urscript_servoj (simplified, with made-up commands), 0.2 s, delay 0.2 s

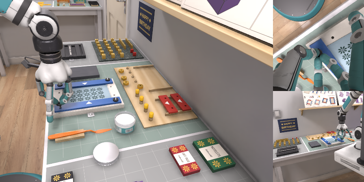R joints 16 -13 140 0 52 -1, 353 -83 52, 0 0 -100, 96 -27 0, 6, tips 0 -11 145, 90 -29 145, 7 8 145, -7 9 145, -89 -29 145. Torso joints 505. Base. Camera 230 -668 462, 51 66 -55, 81 -58 6
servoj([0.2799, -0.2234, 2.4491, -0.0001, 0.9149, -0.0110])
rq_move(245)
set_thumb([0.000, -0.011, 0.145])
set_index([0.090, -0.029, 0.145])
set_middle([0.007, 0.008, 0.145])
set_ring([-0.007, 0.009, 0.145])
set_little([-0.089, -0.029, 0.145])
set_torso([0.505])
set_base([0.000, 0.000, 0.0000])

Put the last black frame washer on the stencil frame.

servoj([0.2867, -0.2022, 2.4583, 0.0114, 0.8859, -0.0248])
rq_move(255)
set_thumb([0.000, -0.003, 0.140])
set_middle([0.003, 0.004, 0.141])
set_ring([-0.003, 0.004, 0.141])
